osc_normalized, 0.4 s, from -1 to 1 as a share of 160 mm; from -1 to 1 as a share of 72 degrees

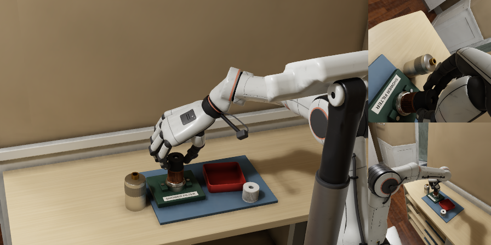R 619 259 123, 35 3 -94, -12 99 -1, 38, tips 22 38 176, 30 98 178, 6 98 177, -18 95 173, -39 97 155. Base. Camera -756 547 1095, 84 -19 -52, -20 -98 3

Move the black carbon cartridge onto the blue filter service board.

[0.019, 0.010, 0.216, 0.000, 0.000, 0.000, 0.66, 0.001, 0.007, -0.002, 0.001, -0.010, -0.001, -0.001, -0.014, -0.005, 0.000, -0.011, 0.000, 0.000, 0.000, 0.000, 0.000, 0.000, 0.000]
